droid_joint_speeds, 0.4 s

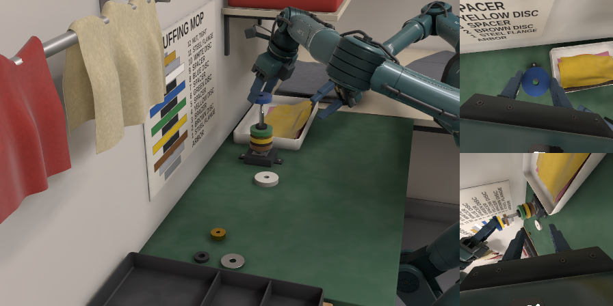R joints 104 69 -115 133 -135 21 -44, 448 -122 113, 59 66 -46, -31 -35 -89, 50. L joints 115 18 -103 81 97 -70 -136, 572 20 190, 41 -15 -90, -35 -94 0, 55. Torso joints 276. Base. Camera 229 1330 700, 28 -85 -44, -95 -30 -1

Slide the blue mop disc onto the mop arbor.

[0.00, 0.00, 0.00, 0.00, 0.00, 0.00, 0.00, 0.54, -0.04, -0.10, 0.01, -0.07, -0.02, 0.01, 0.03, 0.51, 0.000, 0.000, 0.000, 0.000]
